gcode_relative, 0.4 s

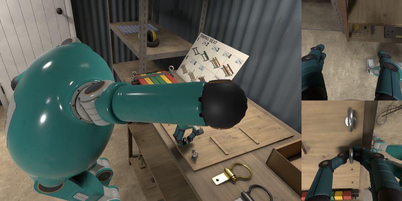R 378 -238 855, 0 0 -100, -100 -3 0, 2, tips 0 -9 144, 12 9 146, -12 9 146. L 163 372 583, 51 0 -86, 0 -100 0, 126, tips 0 75 145, 12 -74 147, -12 -74 147. Base. Camera 6 -721 1441, 34 76 -55, 92 -39 3

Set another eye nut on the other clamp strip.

T1 G91 G1 X-0.1 Y0.8 Z23.9 A0.0 B0.0 C0.0 S0.0
T1 M100 (index) 0.0 -0.9 -0.5
